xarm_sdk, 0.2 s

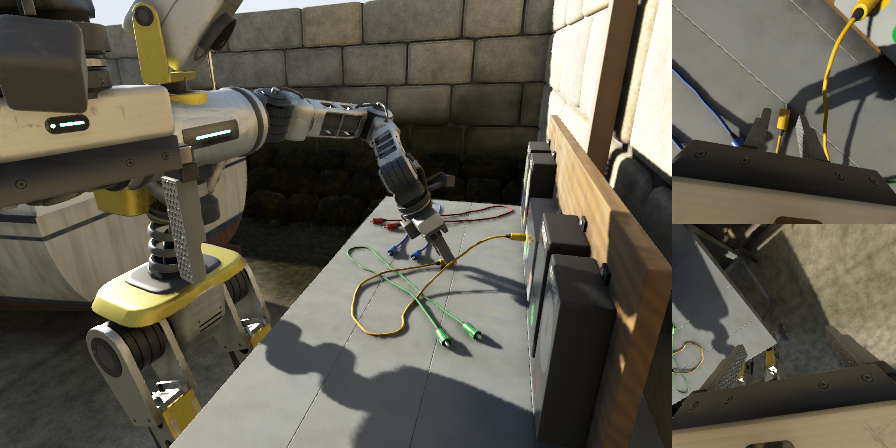R 381 -370 292, 0 0 -100, -21 -98 0, 110. L 404 326 29, 40 31 -87, 61 -79 0, 36. Base. Camera 619 -491 422, -47 80 -36, 87 49 -4
right.set_servo_cartesian([380.6, -370.1, 292.3, 179.9, 0.0, -12.0])
right.set_gripper_position(850)
left.set_servo_cartesian([403.9, 325.8, 28.7, 180.0, -30.0, 37.7])
left.set_gripper_position(278)
base.move(0.0, 0.0, 0.0)

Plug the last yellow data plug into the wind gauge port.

right.set_servo_cartesian([380.6, -370.0, 292.6, 179.9, 0.0, -12.0])
left.set_servo_cartesian([403.4, 324.5, 16.7, 179.9, -30.0, 38.1])
base.move(0.1, 0.0, 0.0)
